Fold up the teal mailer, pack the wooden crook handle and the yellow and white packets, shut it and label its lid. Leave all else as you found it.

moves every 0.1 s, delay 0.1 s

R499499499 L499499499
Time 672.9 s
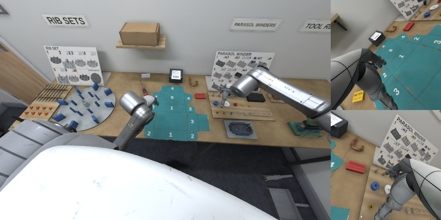C556 R590637362500600500538500593104t509490633i525612635m507613635r489613631e633571269 L479639339500600500462500407103t509510633i525388635m506387635r489387631e424643266 E522556

B497499505
B488495519
B477489536
L499498496 B467484551
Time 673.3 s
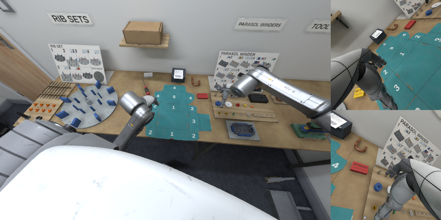C557 R590638361500600499538501593104t509490633i525612635m507613635r489613631e633571267 L479639338500600499462499407103t509510633i525388635m506387635r489387631e424642266 E522556

B462481560
B460480564
B462481560
B468484551
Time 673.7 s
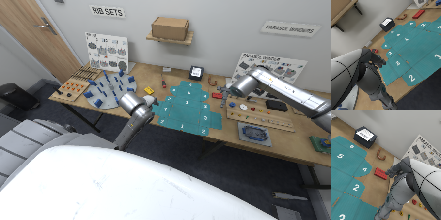C556 R590637362500600500538500593104t509490633i525612635m507613635r489613631e635571269 L479639339500600500462500407103t509510633i525388635m506387635r489387631e425643270 E522556

B477489538
B488495520
hold
hold
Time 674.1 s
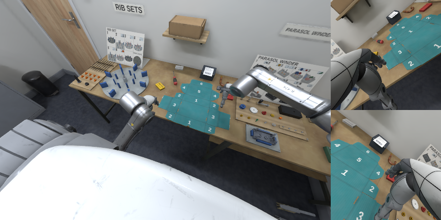C556 R590637363500600500538500593104t509490633i525612635m507613635r489613631e633571271 L480639340500600500462500407103t509510633i525388635m506387635r489387631e424643267 E522556

hold
hold
hold
hold
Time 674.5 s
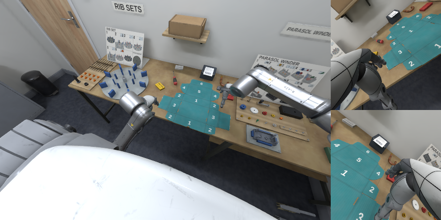C556 R590637362500600500538500593104t509490633i525612635m507613635r489613631e633571269 L479639339500600500462500407103t509510633i525388635m506387635r489387631e424643266 E522556

hold
hold
hold
hold
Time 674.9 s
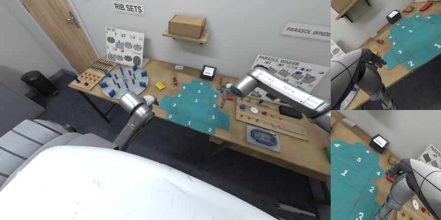C556 R590638362500600500538500593104t509490633i525612635m507613635r489613631e633571269 L479639339500600500462500407103t509510633i525388635m506387635r489387631e424643266 E522556

R498499498500500501500
R492500498501501504500
R482502497501502509500e499504500
R471504495502503514500e498505500
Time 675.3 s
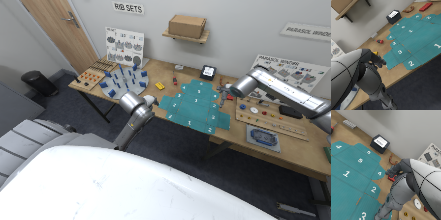C556 R587638362495600501539501592104t509490633i525612635m507613635r489613631e633572269 L479639339500600500462500407103t509510633i525388635m506387635r489387631e424643266 E522556

R460503492502504521500e498508498
R449502489501506528500e498511497
R441498485500509534500e498514496
R435492482498511539500e498516494
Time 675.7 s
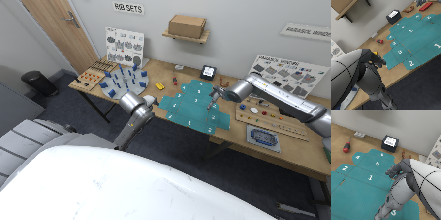C556 R567639358462592504543514589104t509490633i525612635m507613635r489613631e632575268 L479639339500600500462500407103t509510633i525388635m506387635r489387631e424643266 E522556

R430483480495514545500e497518493
R430474477490516551500e496520492
R433465476485518555500e496522490
R440456477480520559500e496522489
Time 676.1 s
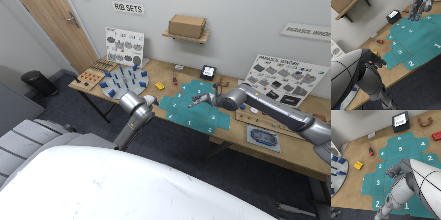C556 R535629350413548511539553575104t509490633i525612635m507613635r489613631e631582265 L479639339500600500462500407103t509510633i525388635m506387635r489387631e424643266 E522556

R451450479474521561500e496522488
R465447482468522564500e495524486
R479448487463521566500e494525485
R493453492460520566500e493526484
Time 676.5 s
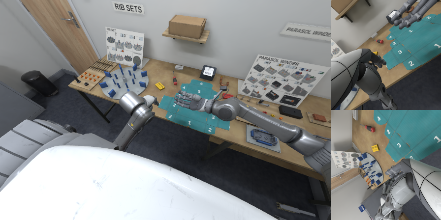C556 R516604343413471539486592537104t509490633i525612635m507613635r489613631e629591261 L479639339500600500462500407103t509510633i525388635m506387635r489387631e424643266 E522556

R505461497457519566500
R513473499455517565500e489530480
R519485500455516565500e489528481
R521498500456516564500e488529480
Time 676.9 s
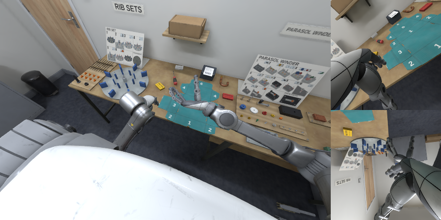C556 R522590345474456586413550499104t509490633i525612635m507613635r489613631e627600255 L479639339500600500462500407103t509510633i525388635m506387635r489387631e424643266 E522556

R522510499457515562500e488527480
R522519496459515559500e489524480
R520526493462515555500e490521482
R516530490465516550500e490518483
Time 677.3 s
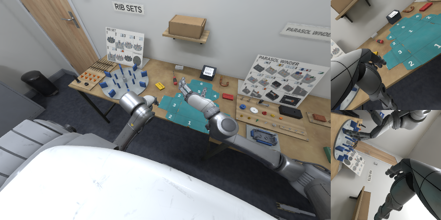C556 R534598345512515598408464516104t509490633i525612635m507613635r489613631e623609247 L479639339500600500462500407103t509510633i525388635m506387635r489387631e424643266 E522556

R512532487468516545500e490516485
R509531485472515539500e492513486
R506529485475515534500e493512489
R504525485478514528500e493509491
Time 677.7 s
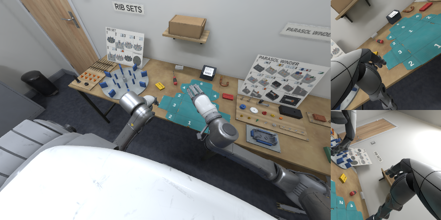C556 R539613339505563577452434558104t509490633i525612635m507613635r489613631e620616240 L479639339500600500462500407103t509510633i525388635m506387635r489387631e424643266 E522556

R502521486482512523500e495507492
R501516488487509517500e496505494
R501512490491507511500e498504496
R500506494494504506500
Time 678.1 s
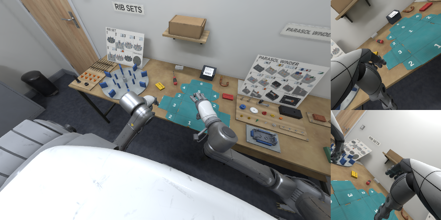C556 R539623333493580559484440579104t509490633i525612635m507613635r489613631e618620236 L479639339500600500462500407103t509510633i525388635m506387635r489387631e424643266 E522556

hold
R500500499
hold
R500499499
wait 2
R499499499
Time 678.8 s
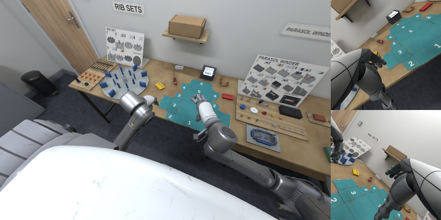C556 R539624332492582557487443581104t509490633i525612635m507613635r489613631e617620236 L479639339500600500462500407103t509510633i525388635m506387635r489387631e424643266 E522556

R499498498
hold
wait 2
R500501499 L500501499
R500507499e500507501 L500507499e500507501
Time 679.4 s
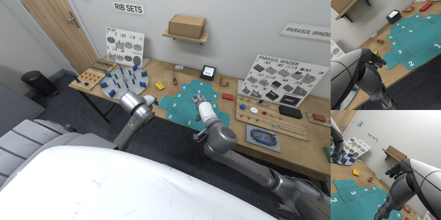C556 R539624332492582557487443581104t509490633i525612635m507613635r489613631e617620236 L479639339500600500462500407103t509510633i525388635m506387635r489387631e424643266 E522556

R499515499e500516501 L500515499e501516502
R499521500e499522500 L499521499e500521500
R500525500e499523497 L499525500e499521497
R500524499e500522498 L499524499e499521498
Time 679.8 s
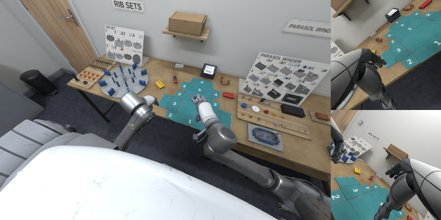C556 R539625332492582557487443581104t509490633i525612635m507613635r489613631e617620236 L479640339500600500462500407103t509510633i525388635m506387635r489387631e424643266 E522556

R500521498e500521500 L500521499e500521500
R500519499e500520501 L500519499e501521502
R500518499e501520502 L500517499e501521503
R499513499e502518505 L500513499e503520506
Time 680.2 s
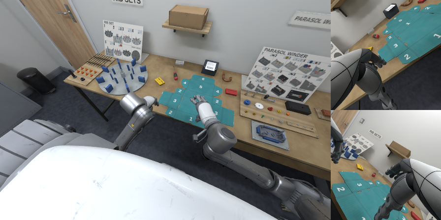C556 R539626332492582557487443581104t509490633i525612635m507613635r489613631e617621235 L479641339500600500462500407103t509510633i525388635m506387635r489387631e424643265 E522556

R499505499e501509504
Re500502502
hold
hold
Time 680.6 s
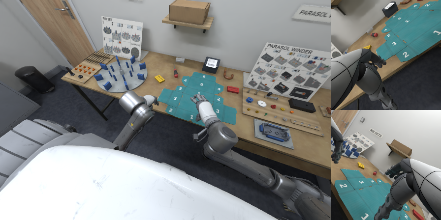C556 R539624332492582557487443581104t509490633i525612635m507613635r489613631e617620236 L479639339500600500462500407103t509510633i525388635m506387635r489387631e424643266 E522556

hold
E498500
E482496
E455491
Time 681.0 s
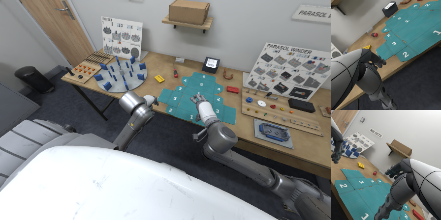C556 R538624332491582556487443581104t509490633i525612635m507613635r489613631e617620237 L479639339500600500463500407103t509510633i525388635m506387635r489387631e424643266 E522556

E429485
E419483
E433486
hold
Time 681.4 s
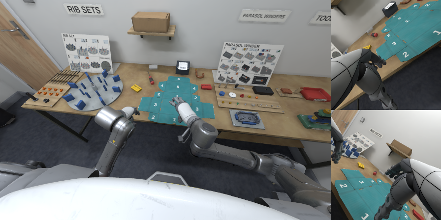C553 R508625338476582552465443574104t509490633i525612635m507613635r489613631e611621269 L450640328500600500490500401103t509510633i525388635m506387635r489387631e417644243 E506553

hold
hold
hold
hold
hold
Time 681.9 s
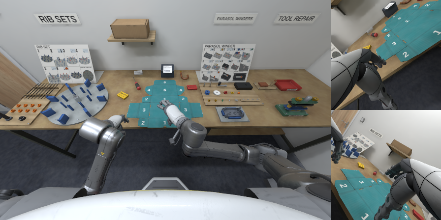C552 R498625339471582549458443570104t509490633i525612635m507613635r489613631e606622279 L440640323500600500500500400103t509510633i525388635m506387635r489387631e416644235 E500552

hold
Rt500502501i500502499
Rt503519504i501511496m500508499r500503499
Rt509558502i502527486m499520496r498513496
Rt516589485i503532479m499536488r496522491
Rt518590466i503527478m498541478r494531483
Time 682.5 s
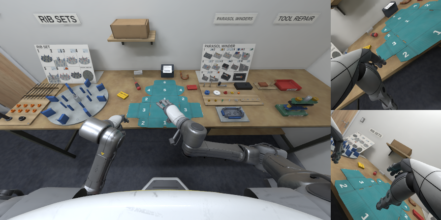C552 R498625339471582549458443570086t514528638i526632625m506628633r487622629e606622279 L440640323500600500500500400103t509510633i525388635m506387635r489387631e416644235 E500552

Rt512557468i502517484m499523486r494528480
Ri501509491m499511490
Rt502509490m500505496r499503497
Rt501502497i501496504m500482513r501490509
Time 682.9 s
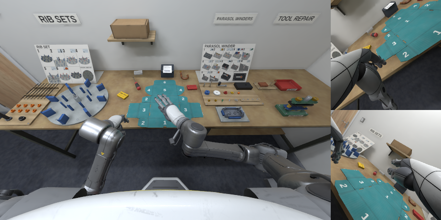C552 R498625339471582549458443570038t529601605i528651610m505660615r481654608e606622279 L440640323500600500500500400103t509510633i525388635m506387635r489387631e416644235 E500552

Rt499495500i502487511m500420520r503449523
Rt498486502i503475517m501386481r506402499
Rt498485499i502480513m501412440r507404448
Rt498489499i501488506m501464443r506446434
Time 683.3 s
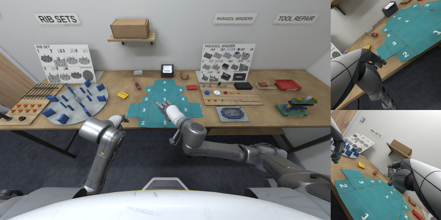C552 R498625339471582549458443570000t529595603i531629627m505558616r485570623e606622279 L440640323500600500500500400103t509510633i525388635m506387635r489387631e416644235 E500552

Rt500497498i500496501
Rt500498500i500498500
Ri501500499r500501496
R500500499499500500500t500498501i501502498m500500497 L503499503500503500500
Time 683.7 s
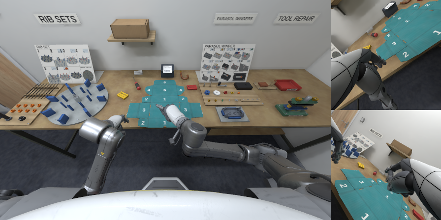C552 R498625339471582549458443570000t527587603i530616633m506543576r490540565e606622279 L440640323500600500500500400103t509510633i525388635m506387635r489387631e416644235 E500552

R500501498496500498500t500499500i501503498 L510497510500509500500
R500502497492500496500t500499499i500503497 L518496519500516500500
R500503495490500495500m500500497 L524494526500522500500
R500504494488500494500i500503498 L529493531501526499500
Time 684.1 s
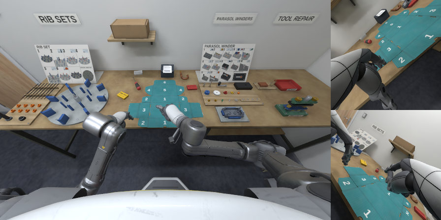C552 R498627338474587542456450575000t527586602i531616633m505543574r490541563e606620282 L446639329500600499482499402103t509510633i525388635m506387635r489387631e414644241 E500552

R500505493486500492500i500502499 L532492534501528499500
R500505492484500491500m501500497e492484527 L533492535501529499500
R500505492483499491500 L533492535500530499500
R500506493483499491500 L533491536500530499500
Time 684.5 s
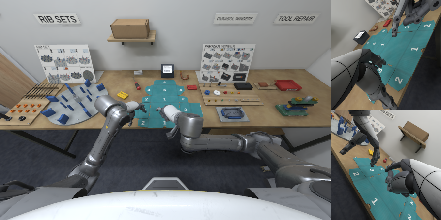C552 R498630334485596522451473583000t527585602i531619631m506543572r490541563e603616290 L460637344499600500443499418103t509510633i525388635m506387635r489387631e411639261 E500552

R500506493483500491500m500500497 L533491536501530499500
R500506492483500491500 L534491536501530498500e508477550
R500506492483500491500 L534492535501530498500e513474550
R500510494485500492500 L534492535501529499500e516470550
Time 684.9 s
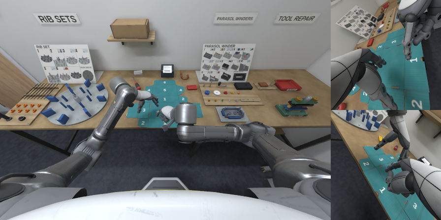C552 R499633329498600496449502586000t527585602i531619631m506544571r490541563e598610300 L474634360500600499413500451103t509510633i525388635m506387635r489387631e411629284 E500552

R500516495487500493500 L534492535501529499500e520466550
R500521496491500495500 L531502532501527499500e523469541
R500522498496500498500 L524521525501521499500e523480526
R500520499 L516535515501514499500
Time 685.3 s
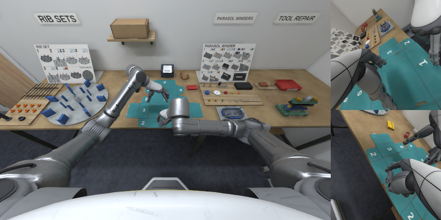C552 R499641327507598480450521584000t527585602i531619631m506544571r490541563e594609303 L488634374500600499400500491103t509510633i525388635m506387635r489387631e419615304 E500552

R500516499 L507538505
R499512499 L501533501
R499510499500500500500 L500526499
R500509499 L500520498501500499500
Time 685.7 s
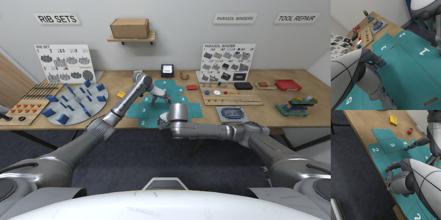C552 R499648327507598479450521584000t527585602i531619631m506544571r490541563e594612300 L490650377501600500400501499103t509510633i525388635m506387635r489387631e424615306 E500552

R500507499 L500516499
R500505500 L500511499500500499500
L499511498
Ri501500500 L499510499499500501500
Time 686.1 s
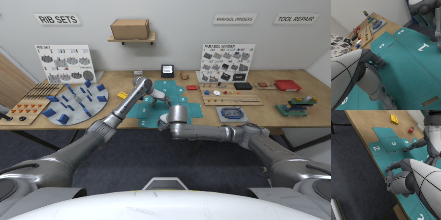C552 R499651328506598480450521584000t527585602i530618631m506544571r490541563e594613300 L491654378503600501400503499103t509511633i525388635m507388634r489387631e425617305 E500552

hold
Lt500498501m499498502
R500500499
R500496498
R499492494i501501500 Lt500497501m499497501
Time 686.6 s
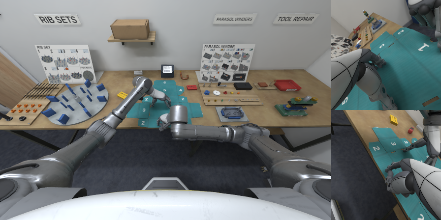C552 R499651328506598480450520584000t527585602i531619631m506544571r490541563e594614300 L491653378504600501400504499103t509512633i525388635m507388635r489387631e425617305 E500552

R499492487 Lm499497501
R500495483i500499500
R500500483i500499500 Lt500497501
R500504487
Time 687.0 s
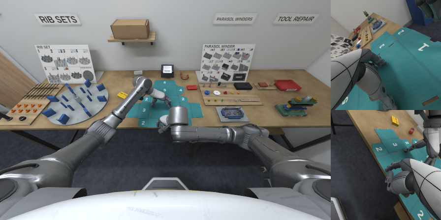C552 R499648323507598480450521584000t527585602i531619631m506544571r490541563e594614299 L491653378504600501400504499103t509511633i525388635m507388635r489387631e425617305 E500552

R500508493 Lm498497501
R500508499 Lt500497501
R500506503 Lm498496501
R500503507e502496504 Lt500496501
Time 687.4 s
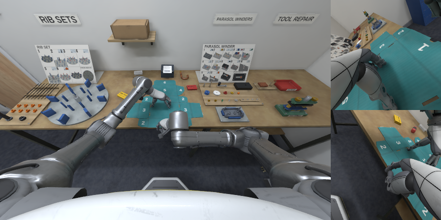C552 R499651320507598479450521584000t527585602i531618631m506544571r490541563e594616297 L491653378504600501400504500103t509511633i525388635m507388635r489387631e425617305 E500552

R500501509
R500500508
R500500505 Lm498496501
R501503502506500500500i499502499
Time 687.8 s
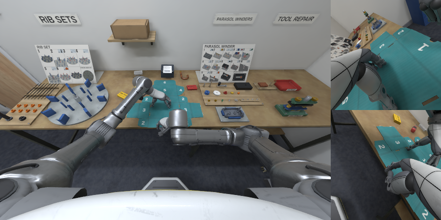C552 R499652323507598479450521584000t527585602i532617632m506544571r490541563e594615298 L491653378504600501400504500103t509511633i525388635m507388635r489387631e425617305 E500552

R501508498518501500500i499504499
R501512495526501500500i498505498
R501513494528501500500i497507498
R501513496528501500500e502517476
